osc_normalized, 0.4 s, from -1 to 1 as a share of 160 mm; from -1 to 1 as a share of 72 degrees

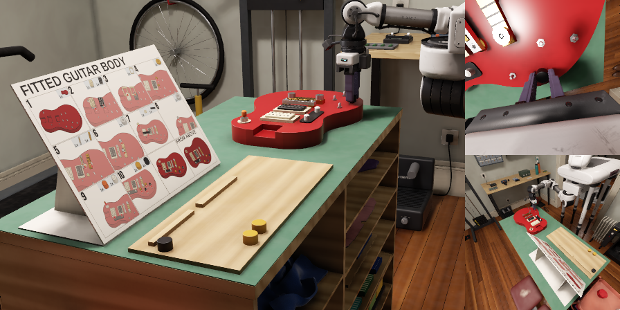R 528 -257 943, 0 0 -100, -12 -99 0, 24. Base. Camera 70 1304 1335, 45 -83 -32, -89 -46 -5

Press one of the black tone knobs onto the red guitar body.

[0.001, -0.001, -0.049, -0.001, -0.002, 0.000, 0.73, 0.000, 0.000, 0.000]
